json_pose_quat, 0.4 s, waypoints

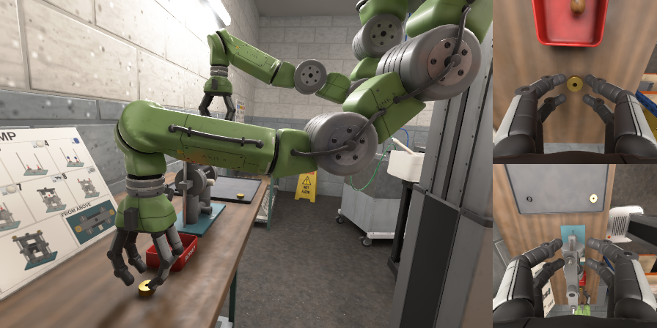R 562 -190 298, 0 1 -100, -100 4 0, 35, tips 18 -26 146, 18 25 146, -18 25 146, -18 -26 146. L 551 280 38, 0 0 -100, -100 3 0, 27, tips 18 22 147, 18 -21 147, -18 -22 146, -18 21 147. Base. Camera 334 649 318, 14 -97 -18, -99 -15 6
{"right": {"position": [0.562, -0.190, 0.298], "rotation": [0.004, -0.694, 0.720, 0.001], "gripper": 0.035, "thumb": [0.018, -0.026, 0.146], "index": [0.018, 0.025, 0.146], "middle": [-0.018, 0.025, 0.146], "ring": [-0.018, -0.026, 0.146]}, "left": {"position": [0.551, 0.280, 0.038], "rotation": [0.000, 0.696, -0.718, 0.001], "gripper": 0.027, "thumb": [0.018, 0.022, 0.147], "index": [0.018, -0.021, 0.147], "middle": [-0.018, -0.022, 0.146], "ring": [-0.018, 0.021, 0.147]}, "base": [0.000, 0.000, 0.000]}

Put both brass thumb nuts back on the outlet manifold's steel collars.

{"right": {"position": [0.528, -0.264, 0.239], "rotation": [-0.001, -0.697, 0.717, 0.001], "gripper": 0.036, "thumb": [0.018, -0.026, 0.147], "index": [0.018, 0.026, 0.146]}, "left": {"position": [0.551, 0.281, 0.038], "index": [0.018, -0.022, 0.147], "middle": [-0.018, -0.022, 0.147], "ring": [-0.018, 0.022, 0.147]}}
